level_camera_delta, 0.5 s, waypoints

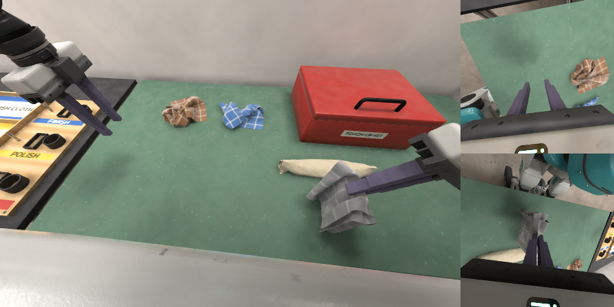R 264 320 136, -47 88 6, -87 -48 10, 4. L -314 298 309, 15 99 3, 12 -5 99, 40. Base. Head 6 54. Camera 1269, 0 81 58, 100 0 0

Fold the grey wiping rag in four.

R550512493500500506502 L500500500500500500500 B500500500
